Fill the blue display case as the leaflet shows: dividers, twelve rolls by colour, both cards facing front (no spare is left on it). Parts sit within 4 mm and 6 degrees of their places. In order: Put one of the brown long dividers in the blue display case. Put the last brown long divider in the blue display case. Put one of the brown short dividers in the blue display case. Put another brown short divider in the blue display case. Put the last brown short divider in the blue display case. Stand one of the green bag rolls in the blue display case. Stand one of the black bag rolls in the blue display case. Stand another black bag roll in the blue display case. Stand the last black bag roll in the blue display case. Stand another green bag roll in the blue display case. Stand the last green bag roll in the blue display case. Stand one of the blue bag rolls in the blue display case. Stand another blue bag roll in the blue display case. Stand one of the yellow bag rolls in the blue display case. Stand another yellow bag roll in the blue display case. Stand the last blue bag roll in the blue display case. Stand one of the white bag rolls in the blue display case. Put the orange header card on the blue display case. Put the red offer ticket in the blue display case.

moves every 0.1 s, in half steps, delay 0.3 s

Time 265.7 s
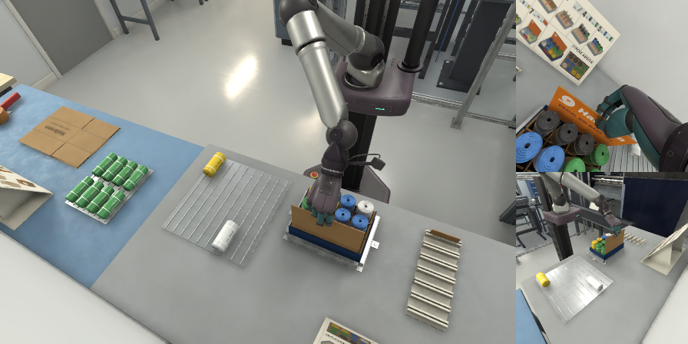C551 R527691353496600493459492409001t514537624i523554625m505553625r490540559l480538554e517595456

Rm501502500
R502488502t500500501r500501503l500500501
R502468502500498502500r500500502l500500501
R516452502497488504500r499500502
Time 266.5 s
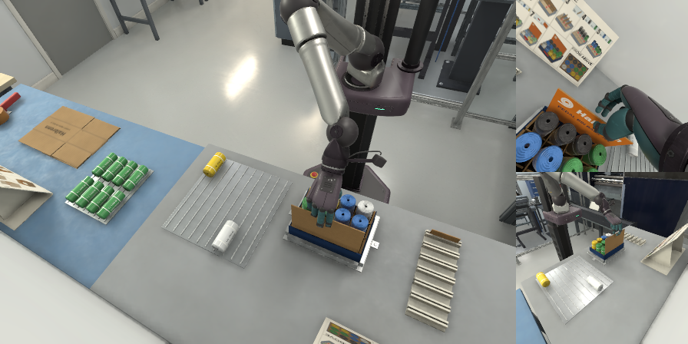C551 R529686353495600492462491408016t515531625i524562625m506562625r490540565l479538558e519592458

R656530511496432518500l500500501e509510459
R656550511498432518500e506528442
R652564512498434516500e501542430
R648572512498436516500e505554418
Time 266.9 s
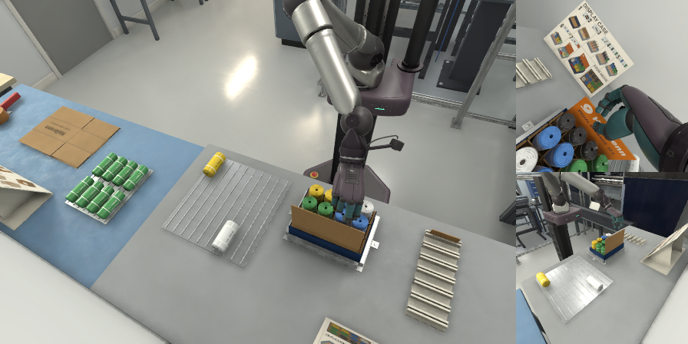C551 R548684354490599487496487401016t515531625i524562625m506562625r490540566l479539559e521591456

R646576511498438516500e510562411
R644578509498438516500e523564406
R644580509500438516500e537564404
R642578509500438516500e555556404
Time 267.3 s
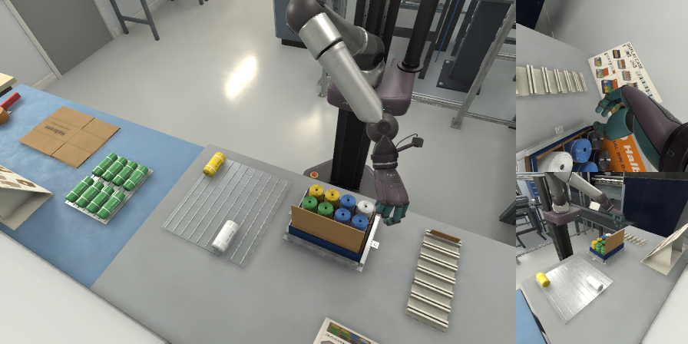C551 R574694355486597481535488407016t515531625i524562625m506562625r490540566l478539559e522599443

R642576509500440516500e571548407
R634568508498444516500e582536416
R618558508498448514500e588524431
R588546506498458512500e573518449
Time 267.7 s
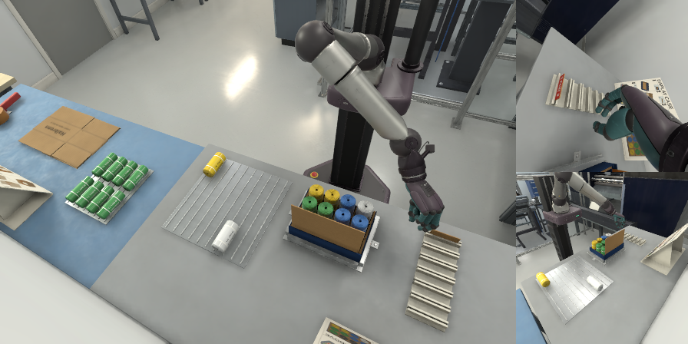C551 R598708356484596476567493426016t515531625i524562625m506562625r490540566l478539559e530608427

R554538505499472508500
R526526503499484504500
R508516503
hold
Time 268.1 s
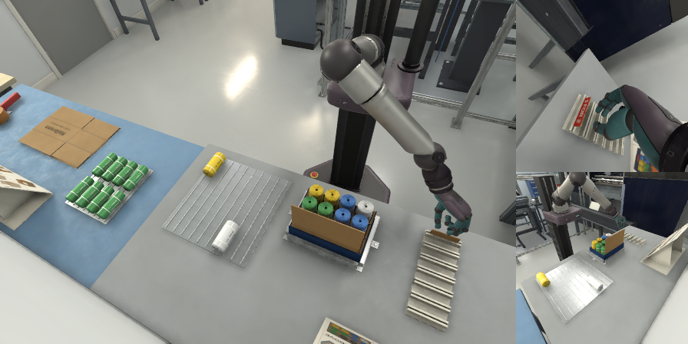C551 R618718356483594470586499449016t515531625i524562625m506562625r490540566l478539559e543612417

hold
hold
hold
hold
